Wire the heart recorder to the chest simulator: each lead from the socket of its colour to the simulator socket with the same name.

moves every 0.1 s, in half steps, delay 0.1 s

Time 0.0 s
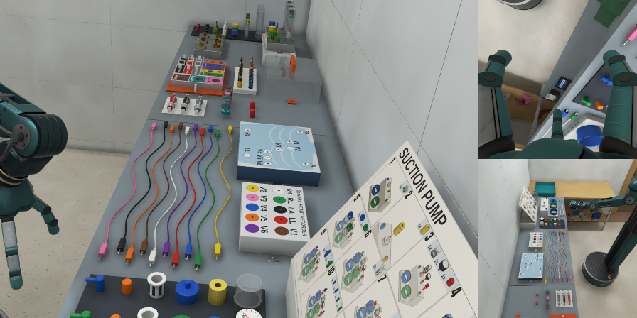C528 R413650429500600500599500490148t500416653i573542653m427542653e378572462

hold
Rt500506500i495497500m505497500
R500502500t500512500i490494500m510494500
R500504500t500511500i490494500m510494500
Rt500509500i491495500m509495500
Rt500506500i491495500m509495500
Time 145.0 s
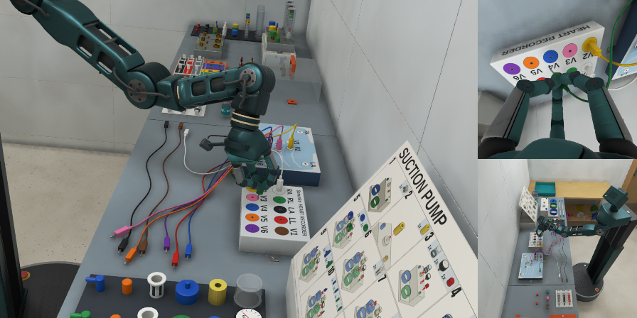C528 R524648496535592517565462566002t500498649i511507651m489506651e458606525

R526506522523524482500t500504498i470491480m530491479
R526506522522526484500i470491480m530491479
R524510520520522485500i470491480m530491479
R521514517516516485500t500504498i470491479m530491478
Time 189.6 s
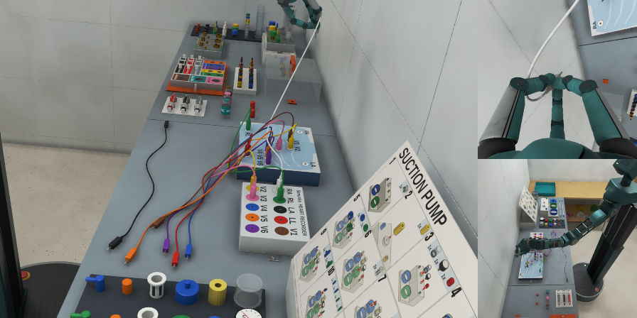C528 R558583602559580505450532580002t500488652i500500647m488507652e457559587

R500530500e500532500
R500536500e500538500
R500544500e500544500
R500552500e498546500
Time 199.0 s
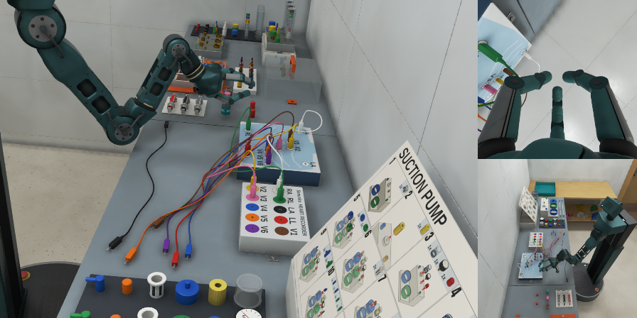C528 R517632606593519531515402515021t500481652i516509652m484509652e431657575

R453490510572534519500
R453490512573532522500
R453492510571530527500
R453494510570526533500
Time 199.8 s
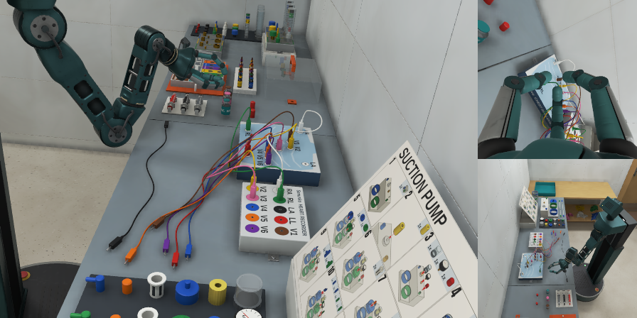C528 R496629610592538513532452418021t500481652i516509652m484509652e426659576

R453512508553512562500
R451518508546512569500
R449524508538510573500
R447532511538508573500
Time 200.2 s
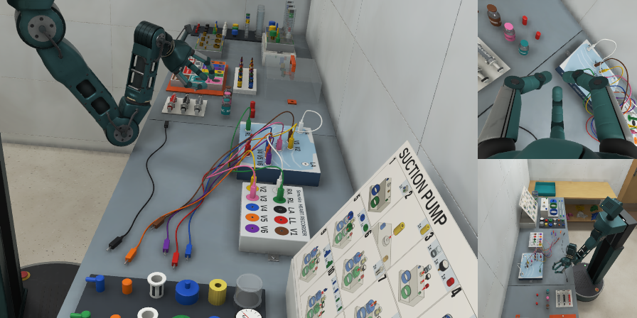C528 R486632613570567526533502406021t500481652i516509652m484509652e432657574

R445542511540506572500
R443558509539502575500
R441570510536500571500
R445580509528498560500
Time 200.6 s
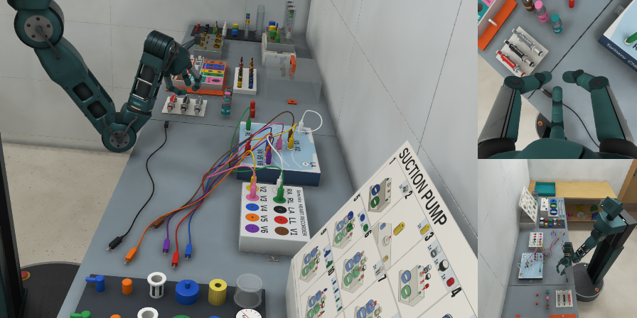C528 R473642615529584545517542411021t500481652i516509652m484509652e430659566

R453584508520496545500
R463578506510496525500
R471568507
R481552505
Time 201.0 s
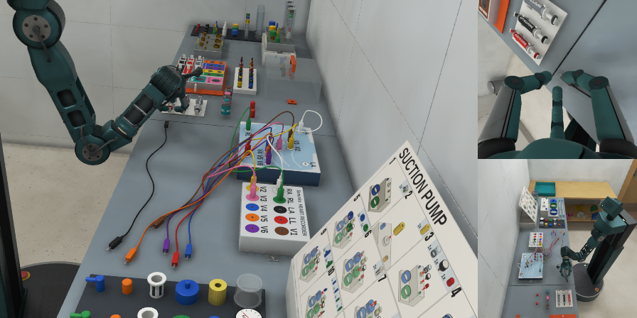C528 R462659617500581559501559419021t500481652i516509652m484509652e414667561

R488534502
R494518499
hold
hold
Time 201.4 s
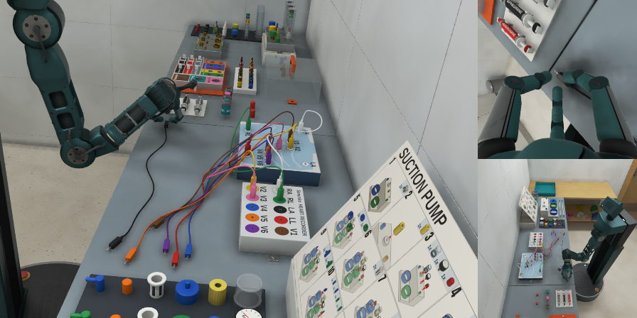C528 R458667618499581559501559419021t500481652i516509652m484509652e406669560

hold
R502506500
R502514500
R502520500
R500520500t500503500i498499500m502499500
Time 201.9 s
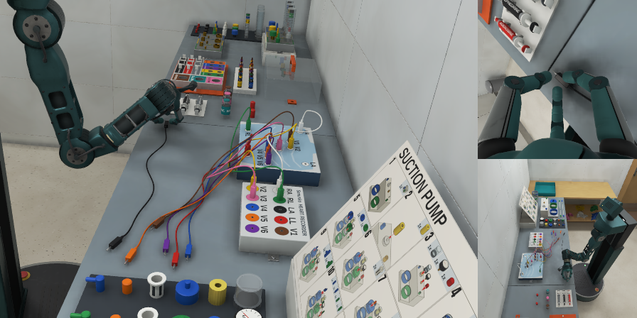C528 R459668618499581558501558419021t500481652i516509652m484509652e406669559

R500516500t500505500i497498500m504498500
R500512500t500505500i496498500m504498500
R500510500t500505500i497498501m503498501
R500510500t500505500i502501501m498501501
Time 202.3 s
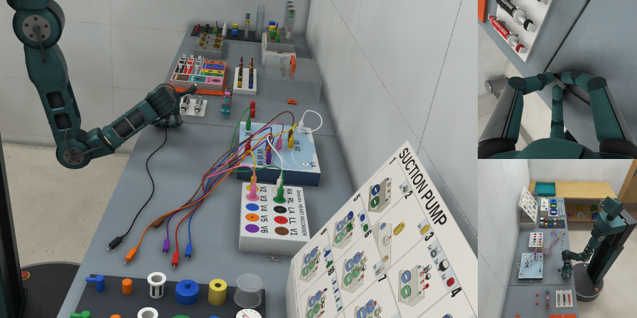C528 R459671618500581559501559419014t500485652i513508652m487507652e404669559

R500512502t500505500
Rt500505500m498501500
Rt500501499i499500500m501500500
Rt500505497i493496497m507496497
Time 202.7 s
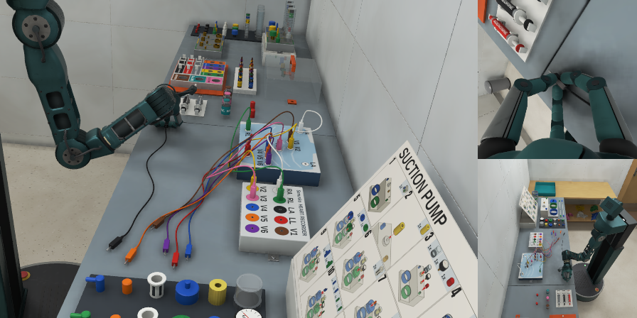C528 R459671618500581559501559419010t500490653i513508651m488507652e404669559

R500506500
R500498500
R500488500t500506497m507496497
R500476500i492496496m508495496
R500468500i490495495m510495495
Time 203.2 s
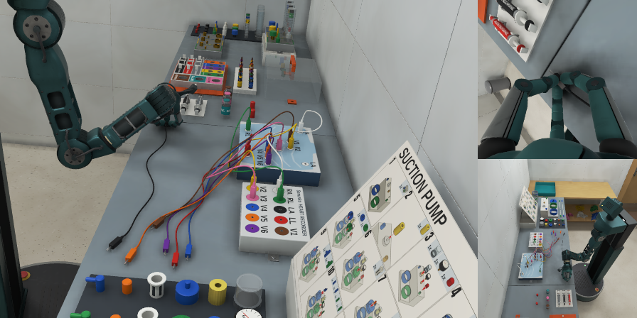C528 R459670618499581558501558419006t500494650i513507652m488507652e404669559

R500468500t500503499i488494494m511494494
R500482500t500503498i487494493m512494493
Rt500504498i486493493m514493492
Ri485493492m515493492
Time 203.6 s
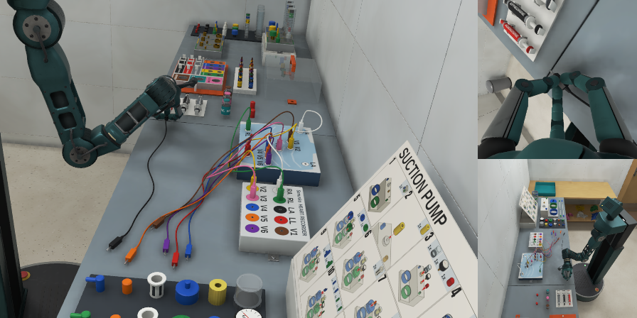C528 R459665618500581558501558419005t500495650i512507651m489507652e408668560

R500500500t500504498i484493491m516493491
R502498500t500505498i483492490m517492490
R508486497t500505497i482492489m519492489
R514472489497500496500t500505497i481492488m520491488
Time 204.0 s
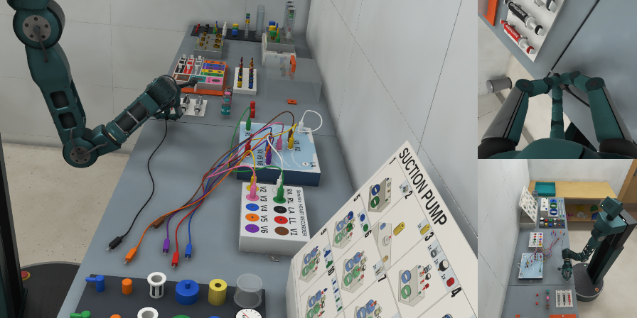C528 R459664618499581558501558419004t500496650i512507651m489507652e408668560

R522462484492502489500t500506496i479491487m521491487
R529456481487502484500i478491486m522491486
R540450473482502479500t500506496i477491485m523490485
R549448468477502473500t500507496i476490484m524490484
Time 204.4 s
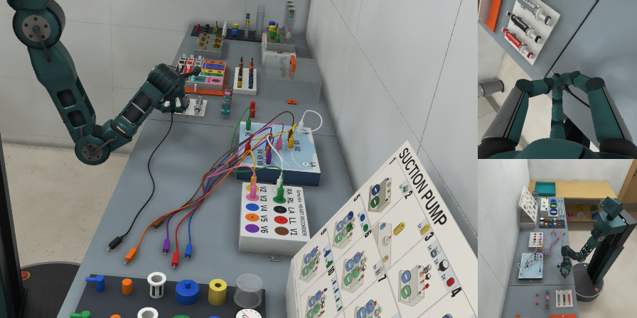C528 R465656614507585553505553415003t500497649i512507651m489506651e416666561

R553448465475502472500i475490483m525490482
R555450465475500472500t500507496i474490483m526489482
R560454460479500471500t500508496i473489482m527489481
R565456455485500468500i472489480m528489480
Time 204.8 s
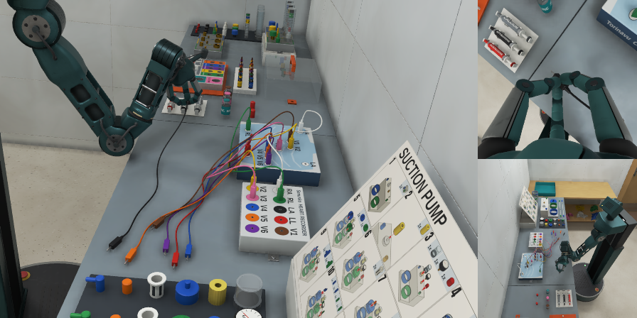C528 R477645606526589537514535407002t500498649i512507651m489506651e431659563

R567458452490500465500i472489480m528489480
R567462452492502465500i472489480m529489480
R565468453488502463500t500507496i472490480m529489480
R562472457486504464500t500506496i471490480m529490480
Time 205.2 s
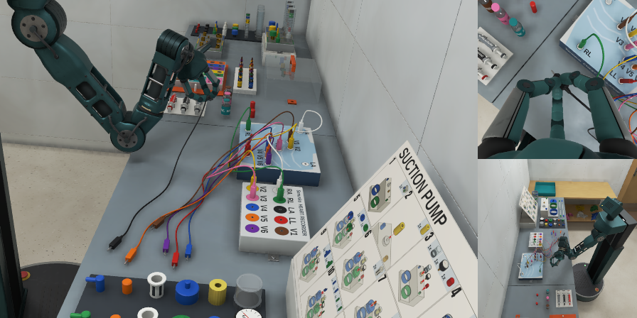C528 R492636596548582530520523405002t500498649i511507651m489506651e440654560

R557478462482506466500i472490480m529490480
R551484467481508469500i472490481m529490480
R546488470479510471500t500505497i472490480m529490480
R544490470477512471500i471490480m529490479
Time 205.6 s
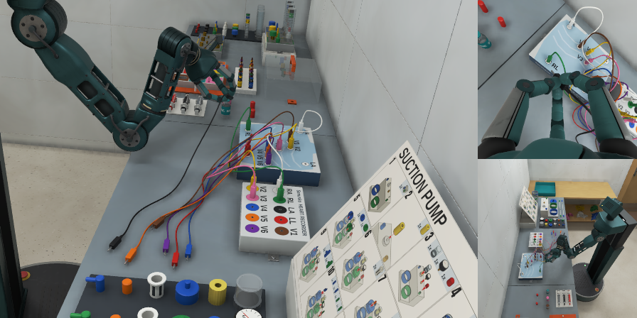C528 R504632587568571517519505402002t500498649i511507651m489506651e442652559

R548490470474512476500i471491480m529490479
R553492467470512481500t500504498i471491481m529491480
R559494462467508485500i471491480m529491480
R563498461466504489500i471491480m529491480
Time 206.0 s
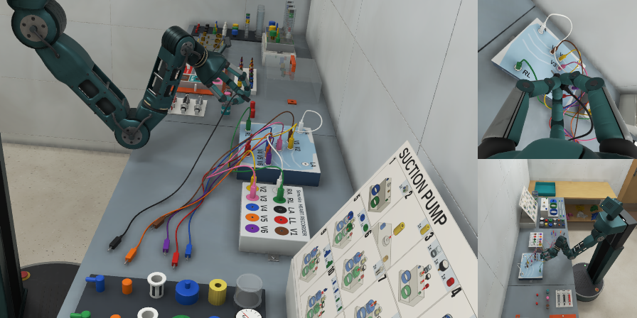C528 R515630580579561498511483402002t500498649i511507651m489506651e443652561

R566500459464500494500i471491480m529491479
R566506459463498498500t500503499i471491480m529491480
R562510459462498500500i471491480m529491480
R557514464462496502500i471491480m529492480
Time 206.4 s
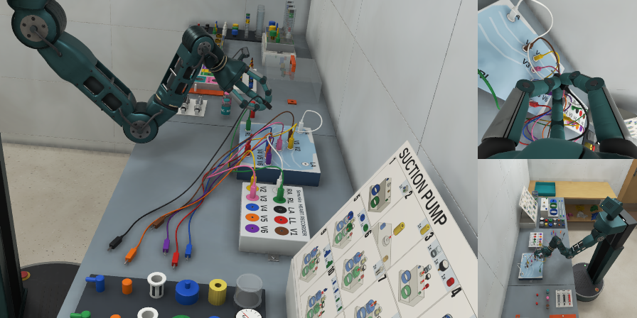C528 R530630570581555483510457410002t500497649i511507651m489506651e448647561

R552516469463494506500i471492479m530492479
R546518472463494508500t500502499i470492480m530492479
R537516478463496508500i471492480m530492479
R530516485465500508500i471492480m530492479
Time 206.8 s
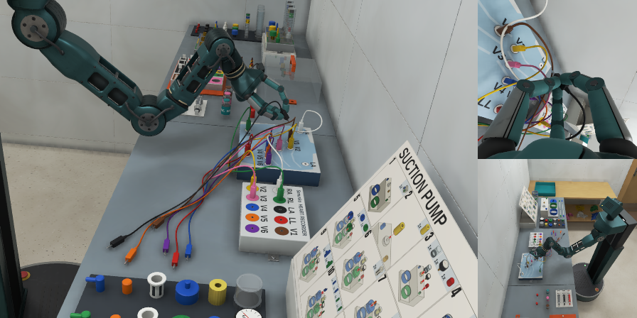C528 R540634563580553471516435426002t500497649i511507651m489506651e453642562

R524514488465500510500i471492480m530492479
R521514490463500512500t500501499i470492480m530492479
R518514489464500514500t500501500i470492480m530492479
R519516491466498516500i470492480m530492479
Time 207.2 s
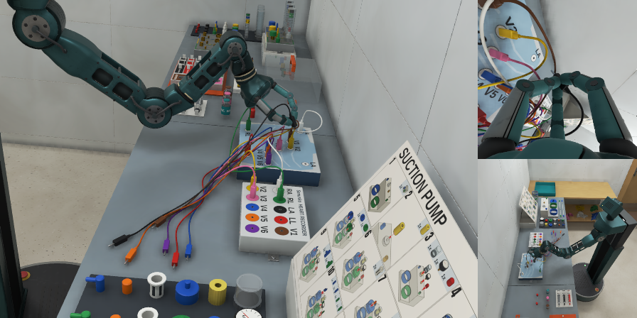C528 R545637560576549457522419446003t500497649i511507651m489506651e456638567

R521516490466496518500t500514491i476486484m524486483
R521518490469496521500
R520520489476496524500i476486483
R520520489481496530500
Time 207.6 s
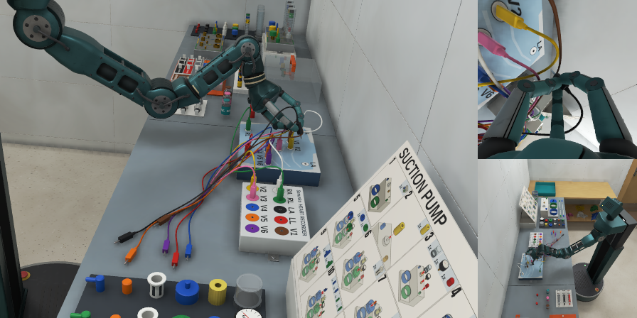C528 R550641558570548448535413466001t500500648i512507651m489506651e459632570

R519520491489498532500
R515518491499500533500
R511516492511496533500
R511514490521490529500
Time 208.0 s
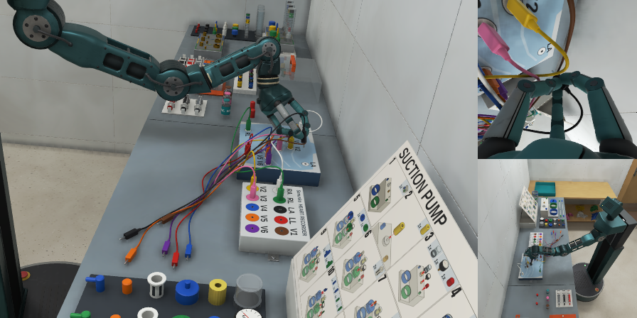C528 R553645556558561446555422472001t500500648i512507651m489506651e466619571

R511516490526484520500
R511520490524480512500
R511524492519478505500
R509522494514480498500
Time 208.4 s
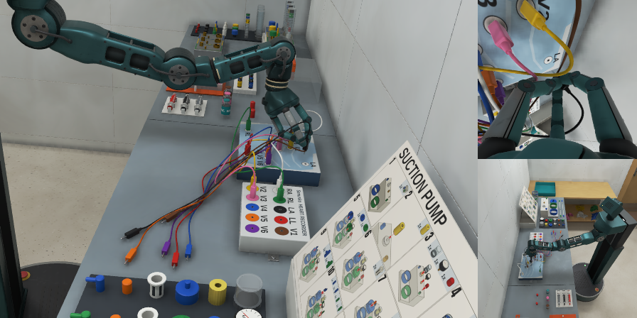C528 R555649555555576464569435468001t500500648i512507651m489506651e471609565

R507520495507484495500
R505514495503488495500
hold
R502504498
